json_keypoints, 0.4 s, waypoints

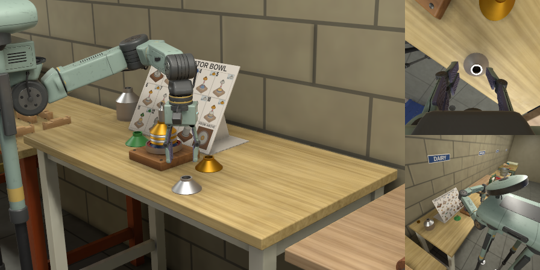R 463 -466 93, 0 1 -100, 71 -70 -1, 58. Base. Camera -437 -1725 645, 58 75 -31, 79 -62 -3
{"arm": {"points": [462.9, -467.1, 213.1, 434.9, -438.1, 93.6, 490.2, -493.1, 92.7]}, "base": [0.0, 0.0, 0.000]}

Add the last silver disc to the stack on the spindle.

{"arm": {"points": [459.3, -486.9, 196.5, 431.6, -459.1, 76.6, 486.9, -514.1, 76.4]}}
